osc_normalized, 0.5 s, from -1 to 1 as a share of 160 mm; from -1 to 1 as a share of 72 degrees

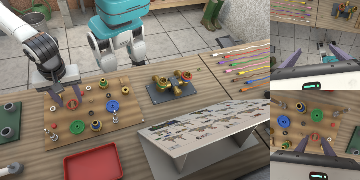R 401 -463 893, 0 0 -100, -28 -96 0, 58. L 341 229 1179, 0 0 -100, 0 -100 0, 128. Base. Camera 771 -459 1429, -43 36 -83, 57 82 6

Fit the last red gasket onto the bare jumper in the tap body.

[0.002, 0.001, -0.087, 0.000, 0.000, 0.000, 0.72, 0.000, 0.000, 0.000, 0.000, 0.000, 0.000, -1.00, 0.000, 0.000, 0.000]
